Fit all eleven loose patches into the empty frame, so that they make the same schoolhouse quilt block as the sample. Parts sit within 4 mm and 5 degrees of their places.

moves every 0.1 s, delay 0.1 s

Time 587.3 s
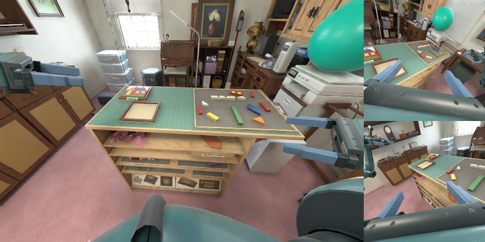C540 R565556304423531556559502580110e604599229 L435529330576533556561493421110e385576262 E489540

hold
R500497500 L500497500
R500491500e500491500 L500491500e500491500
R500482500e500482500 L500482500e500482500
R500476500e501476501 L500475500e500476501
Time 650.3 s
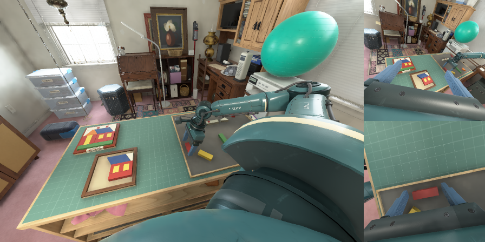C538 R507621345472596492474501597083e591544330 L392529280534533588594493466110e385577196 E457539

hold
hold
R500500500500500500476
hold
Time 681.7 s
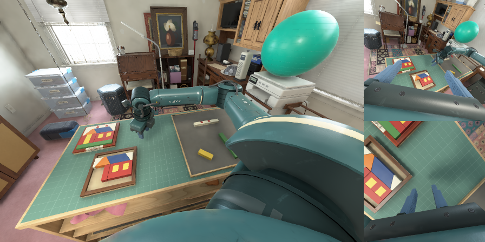C538 R458602354480596522532485593037e544551349 L392528280534533588594493466110e385576196 E457539

R552500528501515502500
R552500528500515500500
R551500527500515500500
R552500527500515500500
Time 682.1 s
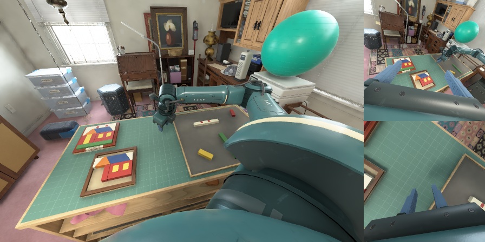C538 R480602366482594528552485584037e565549345 L392528280534533588594493466110e385576196 E457539

R552500527500515500500
R552499528500515499500
R552500528500515499500
R552500528501515500500
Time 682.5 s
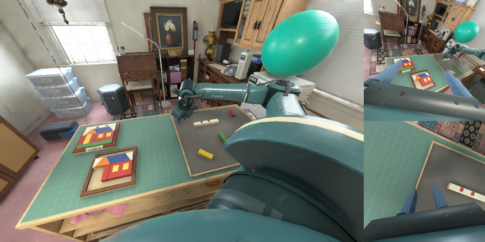C538 R502602377489594531569485571037e580546338 L392528280534533588594493466110e385576196 E457539

R553500527501515500500
R552500526500515500500
R552500527500515500500
R552500527500515500500
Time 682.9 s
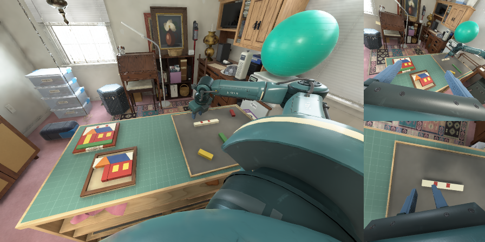C538 R524602388496594533583485554037e590543330 L392528280534533588594493466110e385576196 E457539

R552500527500515501500
R552500526500515502500
R551500526501515503500
R551501527502515503500
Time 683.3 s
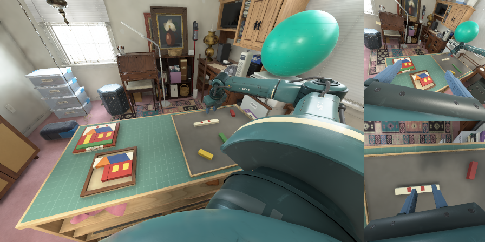C538 R545602400501594533593487535037e595540326 L392528280534533588594493466110e385576196 E457539

R551501527502514504500
R551502527502514505500e503502498
R550505527503514506500e500503501
R546508525503513506500e497503504
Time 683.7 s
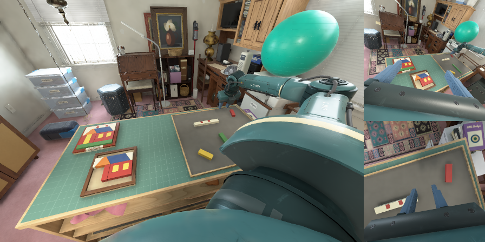C538 R567603411503594535599492514037e596539324 L392528280534533588594493466110e385575196 E457539

R542511523503511505500e494503507
R533514518503509503500e493504507
R523515513502506502500e493505507
R512513507501503501500
